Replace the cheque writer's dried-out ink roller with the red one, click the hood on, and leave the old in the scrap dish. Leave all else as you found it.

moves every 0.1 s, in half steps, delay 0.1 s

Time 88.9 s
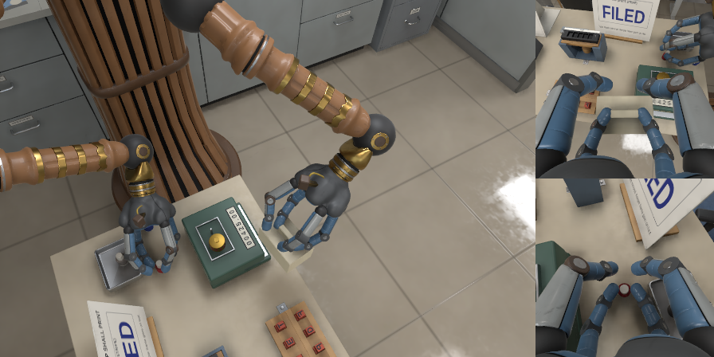C557 R434732341515569429421551533034t500473678i527500678m500527678r473500678e347629347 L509693345440567456420447528061t500539679i540500679m503459679r459503679e465599413

Rt500504500i496500500m500496500r504500500
R499500505i497500501m500497501r503500501
Rt500505500i496500500m500496500r504500500
R500500504t500502500i498500500m500498500r502500500
Rt500502499i496500498m500496498r504500498
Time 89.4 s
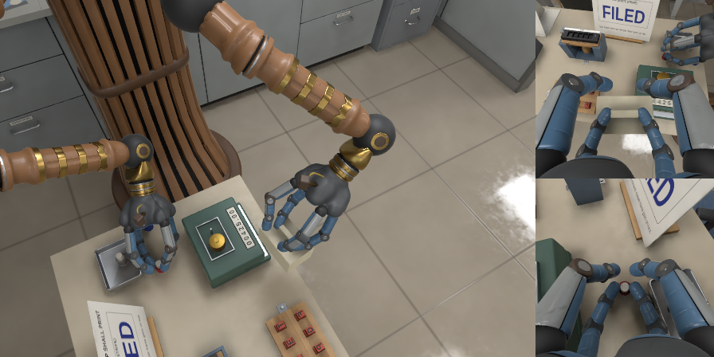C557 R433733342515569429421551533027t500478679i523500679m500524679r477500679e347630347 L509693345440567456420447528061t500539679i540500679m503459679r459503679e465599413

R501492502t500502498i496500497m500495497r505500497
R499484503t500503498i494500497m500494497r506500497
R499476503i496500499
R501468502
R501460502t500501500m498496499r504502499
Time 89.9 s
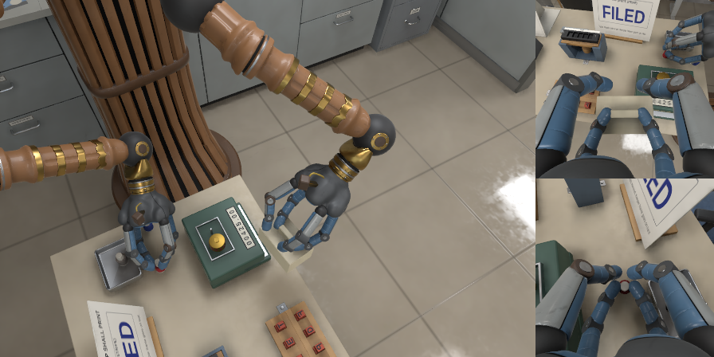C557 R433729342515569429421552533020t500481677i517500676m502520677r480498677e346627347 L509693345440567456420447528061t500539679i540500679m503459679r459503679e465599413

R501458502
R500464504
R499474503
R501486502
hold
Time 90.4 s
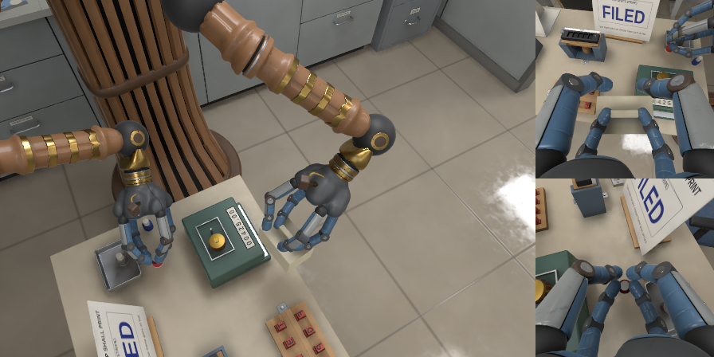C557 R433721342515569429421551533019t500481677i517500676m502520678r480498678e345621346 L509693345440567456420447528061t500539679i540500679m503459679r459503679e465599413

hold
hold
R520486514500496500500
R540474525500490500500
R550466531501480502500
